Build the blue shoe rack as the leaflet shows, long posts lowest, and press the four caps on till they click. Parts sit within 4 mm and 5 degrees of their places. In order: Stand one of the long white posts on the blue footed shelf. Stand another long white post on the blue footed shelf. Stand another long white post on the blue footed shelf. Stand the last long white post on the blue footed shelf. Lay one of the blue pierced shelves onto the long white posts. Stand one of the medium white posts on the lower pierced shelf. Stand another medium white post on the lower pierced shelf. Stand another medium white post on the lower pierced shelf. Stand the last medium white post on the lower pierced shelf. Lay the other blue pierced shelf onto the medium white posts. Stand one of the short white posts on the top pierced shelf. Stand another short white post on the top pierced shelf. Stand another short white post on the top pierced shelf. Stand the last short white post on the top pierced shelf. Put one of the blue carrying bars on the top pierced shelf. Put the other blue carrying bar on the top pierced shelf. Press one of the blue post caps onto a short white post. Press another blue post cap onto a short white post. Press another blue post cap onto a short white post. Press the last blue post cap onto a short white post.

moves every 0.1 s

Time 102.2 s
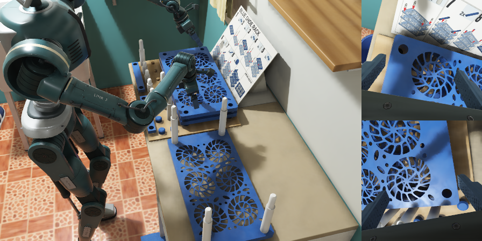C543 R512743543514595529522526406110e467696462 L522741642554584490522474406110e423666650

hold
hold
hold
R505504500 L495506499
R510509501 L491512498
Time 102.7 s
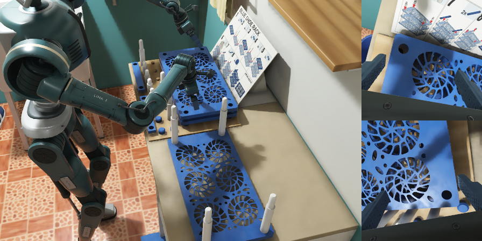C543 R513744543515594529522526406110e467696462 L521743642554584490522475406110e422667650

R512517502 L489516497
R511522502 L490517497499500500500
R507525501 L494520499e503504498
R503523500 L498523500
R501519500 L500521500
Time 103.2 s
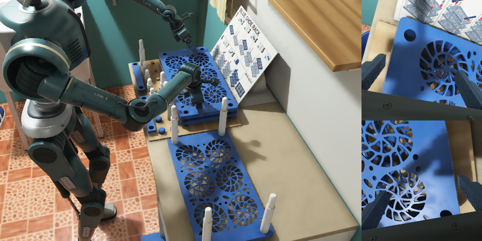C543 R517755544514594530522526406110e466698467 L517753641554583489522474406110e422669650

R500515500 L499516499
R500507500 L500507500
hold
hold
hold
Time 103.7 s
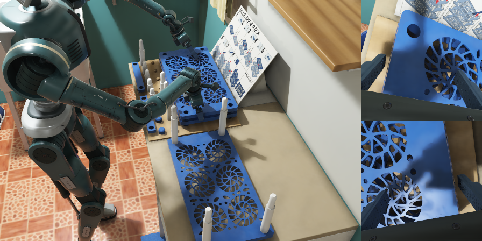C543 R517759544514594529522526406110e465699467 L517757641554584489522474406110e424671649

R499500504501499500500 L501500496
R499499508 L502500492500501500500
R499499510 L502500490
R500498510 L500499490
R499492510 L500492490
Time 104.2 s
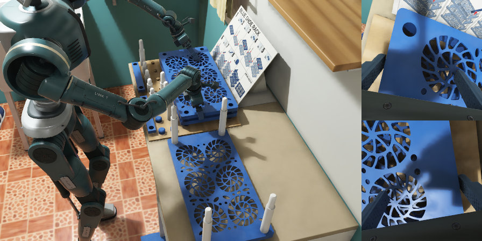C543 R517759546514595528522525406110e465699469 L517757640554584491522475406110e424671649

R498483510 L501484490
R498470510 L502472490
R497460509 L502463489
R497451509 L502453489
R497446508503499500500 L502448487
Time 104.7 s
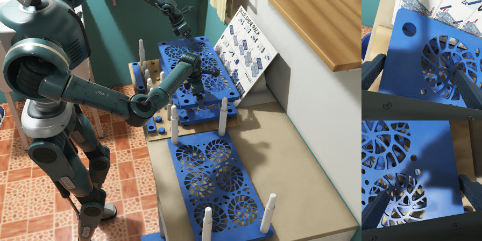C543 R517742546515595528522524405110e468694467 L517740640554584492522476406110e419665652

R498444504 L503445483
R498445498 L504447477
R499448489e506488495 L505450469e499484501
R499453482e505484480 L505455461
R500461472 L505462452
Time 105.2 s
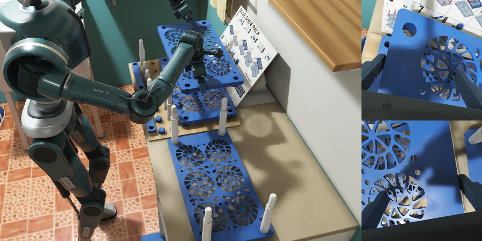C543 R518717536515595527521524405110e472684460 L518715630554584492523476406110e416657653

R501469465 L506470444e516488493
R502478460 L507479439
R502486458 L506487437
R502493457 L506493436
R502496456 L506496436
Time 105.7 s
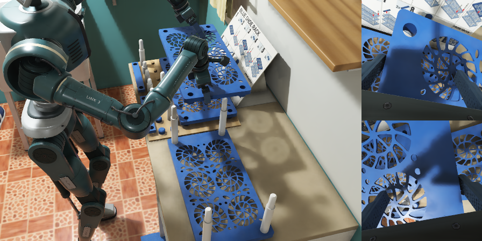C543 R521710510515595527521524405110e469680441 L521708604554584492523476406110e426653649

R502498455 L505498435
R503498455 L505498434497501499500e533495477
R503498456 L505498435e534493473
R503498456 L505498435
R503499456 L505498435
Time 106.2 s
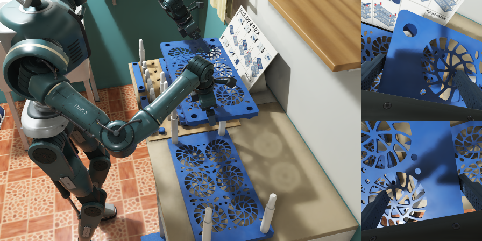C543 R523710482515595527521524405110e460679423 L524708576554584492523476406110e442650637

R504498456 L505498435
R503499456 L504498435
R504498456 L504498435e529497459
R504498456 L504498435
R504498456 L504498435
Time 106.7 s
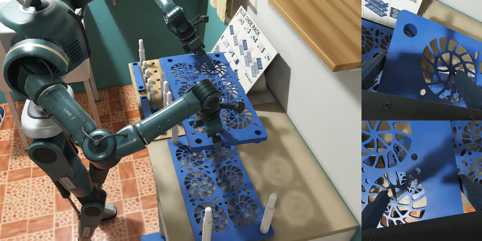C543 R526710454514595527521524405110e452677412 L527708548554584492523476406110e457649618

R504499456 L503498435
R504499457 L503498436
R504499457 L503498436
R505498457 L503497436e512502449
R505498459 L503497438e509500447
